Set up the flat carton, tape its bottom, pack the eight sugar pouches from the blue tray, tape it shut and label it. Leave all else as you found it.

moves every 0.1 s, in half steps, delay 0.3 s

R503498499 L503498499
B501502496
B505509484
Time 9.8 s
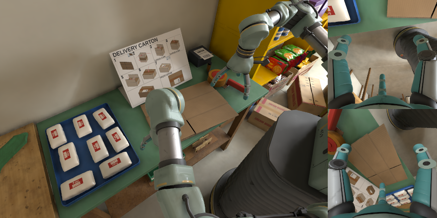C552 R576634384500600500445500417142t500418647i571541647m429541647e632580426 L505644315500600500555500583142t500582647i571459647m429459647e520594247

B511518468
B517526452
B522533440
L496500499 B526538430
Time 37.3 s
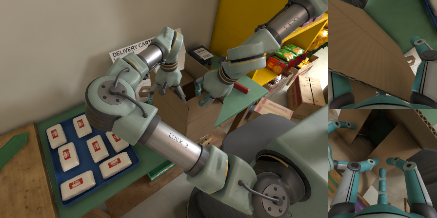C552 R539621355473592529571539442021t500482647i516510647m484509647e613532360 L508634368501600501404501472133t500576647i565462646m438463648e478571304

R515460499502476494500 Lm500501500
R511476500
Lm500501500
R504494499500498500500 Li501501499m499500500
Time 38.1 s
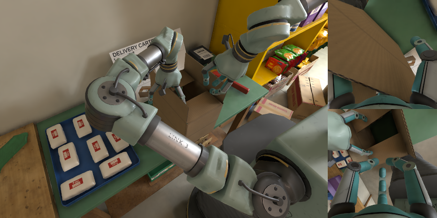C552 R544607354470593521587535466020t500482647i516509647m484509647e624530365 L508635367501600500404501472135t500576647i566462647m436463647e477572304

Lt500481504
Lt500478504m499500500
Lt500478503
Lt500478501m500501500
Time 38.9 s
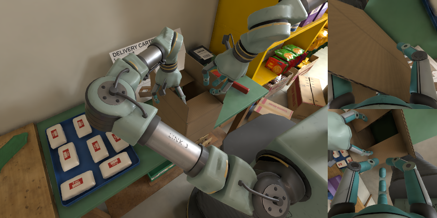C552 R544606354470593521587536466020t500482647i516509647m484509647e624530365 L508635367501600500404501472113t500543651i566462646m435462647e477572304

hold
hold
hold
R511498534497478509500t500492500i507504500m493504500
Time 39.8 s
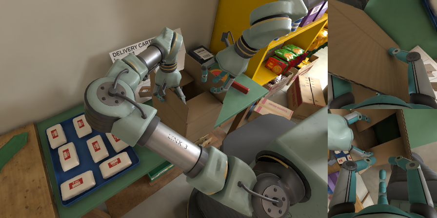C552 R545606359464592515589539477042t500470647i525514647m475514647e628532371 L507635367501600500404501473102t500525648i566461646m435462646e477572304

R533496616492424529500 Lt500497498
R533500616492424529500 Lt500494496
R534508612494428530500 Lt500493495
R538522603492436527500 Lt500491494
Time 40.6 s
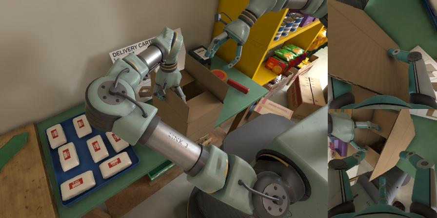C552 R554607394443576468568565535087t500448647i545526647m455526646e657570407 L508635367501600500404501472101t500522644i567460646m435461646e477572303

R480576484
R464544475
R456524469
R451516465
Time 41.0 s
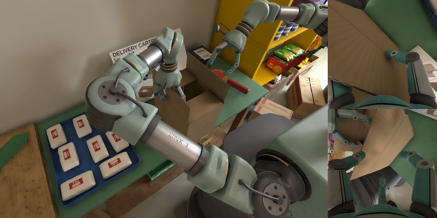C552 R558622399444574463562567540087t500448647i545526647m455526646e661581410 L508635367501600500404501472099t500517643i568461646m434461646e477572303

R449520465
R447528464t500498500
R453538466 Lt500509504
R460546471 Lt500513506
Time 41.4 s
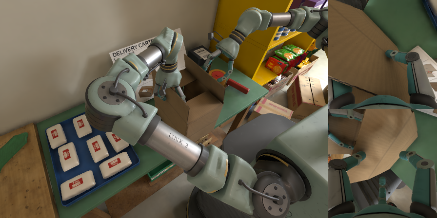C552 R551626395443574463562567540087t500450647i545526647m455526646e656584412 L508635367501600500404501472098t500517644i568462646m434462646e477572303

R472550477t500498500 Lt500515506m502501501
R482552485 Lt500504502i498499501m501498500
R491550490t500502500 Lt500495498
R496548492 Lt500492497m500498500
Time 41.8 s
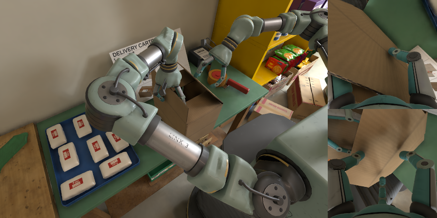C552 R544631390443573463562568539089t500446646i545526647m455526646e649585412 L508635367501600500404501473104t500527649i568464646m435465647e477572303

R498544493t500507501i496496500m505497500
R499538496t500513500i488492499m512493499
R499530496t500521499i481487497m519489497
R499520496t500522499i482488497m517490497
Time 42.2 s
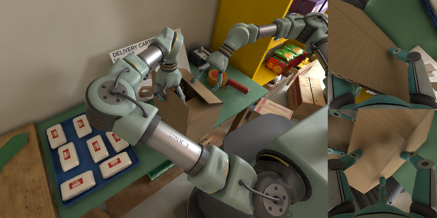C552 R543638389443573464562568539093t500441646i545528647m455526646e647589413 L508635367501600500404501473102t500525648i568464647m434464647e477572304

Rt500516499i492493499m506495499
Rt500509500i499496501m499498501 Lt500497498
Rt500508500i501497501 Lt500494497
Rt500506500i503498501m496500501 Lt500492495
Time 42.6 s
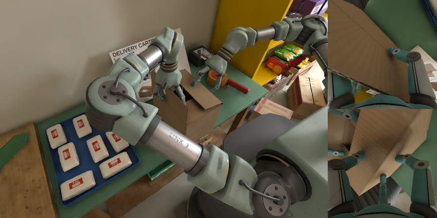C552 R543642390443574464562568540069t500449646i532522645m469521645e646591414 L508635367501600500404501473102t500525647i568464647m434464647e477572304

Rt500506500i504499501m495500501 L502498501t500499500i496500500m504501500
R498508493501500498500t500504500i506500501m493501501 L504476499499498502500t500501501i489504500m511505500
R501508492501502498500t500501500i511502501m489504501 L509450499499494502500
R503508491t500498500i513504501m488505501e496494499 L512428496499490502500i489505500m511506500
R503506491501504498500i511504500 L514418490500488500500i490505500m511506500
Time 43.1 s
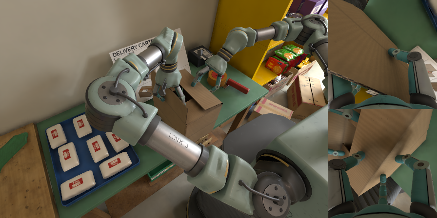C552 R543642389443574464562568540073t500448647i534523646m466522646e646591414 L508634367501600500404501472098t500525647i565464647m437464646e477571304

L520428480500486500500t500498499i490506500m511506500
Ri502501500m498501500 L524440468500482500500i490506500m511506500
R502504494 L528458457500480500500i490506500m511506500
L531468448500476500500i490506500m510506500
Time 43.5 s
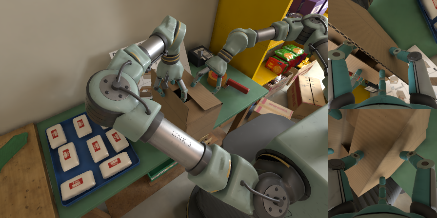C552 R543643389442574465563568539091t500445646i546527647m455526647e647590414 L509625367500600500405500468081t500528648i552470647m450471646e479567303

Rt500503501 L533476444500476500500i489506500m510506500
L533480444500476500500i489506500m510506500
Rt500505501 L527484454500480500500i490505500m504503500
L522488468500486500500i495502500m504502500
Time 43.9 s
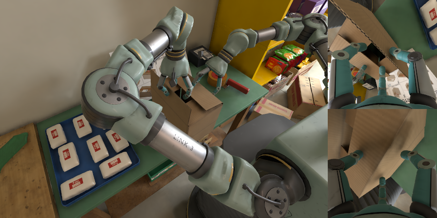C552 R543643389442573465563568538094t500443646i547527647m454527647e647590413 L513619360500600500409500458062t500527647i540477647m463478647e480563299

Rt500506500 L517492483t500498499i499501500m501501500
L517496495t500509499i498501500m502501500
Rt500506500 L525500507t500510499
Rt500506500 L536504517t500509499
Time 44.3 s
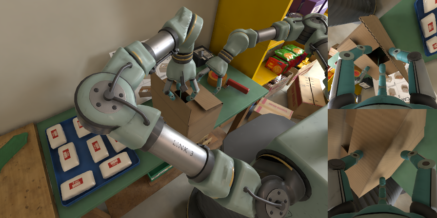C552 R543642389442573465563568538094t500444647i547527647m454527647e647590413 L517617354500600500414500449048t500526647i530482647m470483647e479562295

Rt500507500 L547510523t500502500
L552516527t500498500
L554524528t500495500
L554532528t500494500
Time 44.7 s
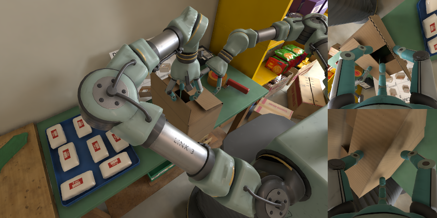C552 R543642388442573465563568538093t500445647i547527647m454527647e647590413 L521617355500600500415500448053t500537646i529483647m471483647e480561297

L549542524t500492500
L544548520t500492500
Rm499500500 L535552515t500492499
Rt500503501 L528552510
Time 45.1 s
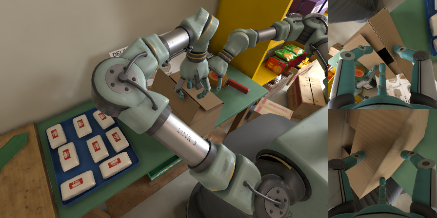C552 R543642389442573465563568538091t500447646i547527647m454527647e647590413 L528620359499600500415499448053t500537647i529483647m471483647e484561304

L522548504
L516542502
Rt500502500 L511538500
L508536501
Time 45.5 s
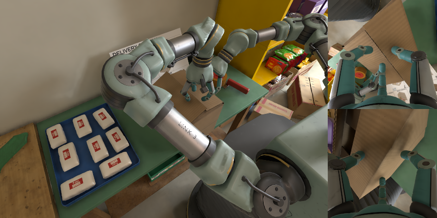C552 R543643389442573465563568538092t500447647i547527647m453527647e647590413 L534627362499600500414499448050t500532647i529483647m471483647e485564311

L504528499
Lt500497500
Rt500501500 Lt500498500
Lt500499500
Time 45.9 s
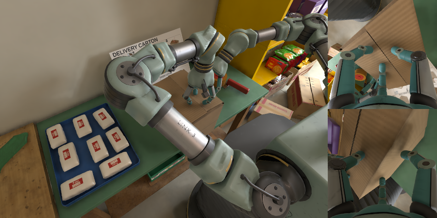C552 R543643389442574465563568538091t500448647i547527647m453527647e647590413 L535633363499600500414499448049t500532646i528484646m471484646e485568314

Rt500499500
hold
R506496500t500497500i501501500m499501500 Lt500500499i501498501
R535478521t500497500 Lt500500499m501499501
R569458544t500497500 Lt500501500
R597448567504498495500i501500500m499500500 Lm501498501
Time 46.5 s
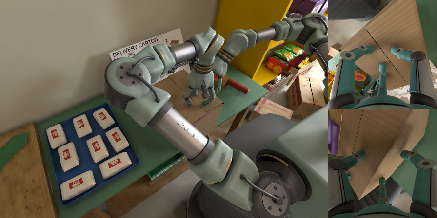C552 R543643388443574465563567538092t500447647i547527647m453527647e647590413 L535633363500600500414500448048t500531646i528485646m471484646e485569315

R614454575508496490500 Lt500501501i501498501
R615474577516494478500
R615496575522492469500 Lt500502502i501497501
R614510575527490461500e528450480
